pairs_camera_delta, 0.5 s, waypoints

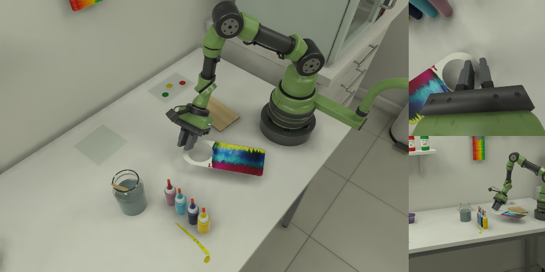R -54 23 913, -32 89 32, -83 -43 36, 15. Camera 775, 0 -64 -76

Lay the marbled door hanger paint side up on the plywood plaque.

position x=-26 y=-71 z=+52 rotation rx=+0.3 ry=-22.3 rz=-26.2 grip=-2
